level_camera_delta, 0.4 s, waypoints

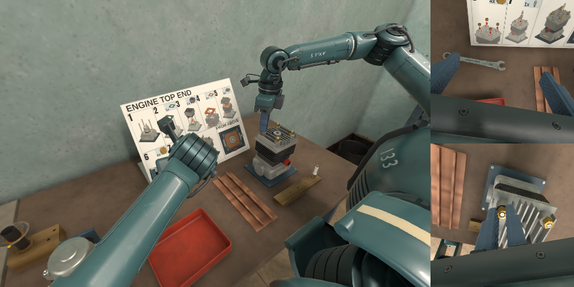R 152 340 564, -1 100 0, 47 1 88, 12. L -94 342 371, -27 71 65, 92 -1 39, 110. Base. Camera 525, -1 58 81, 100 2 0

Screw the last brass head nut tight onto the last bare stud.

R500500499499602500496 L500500500 B500500500
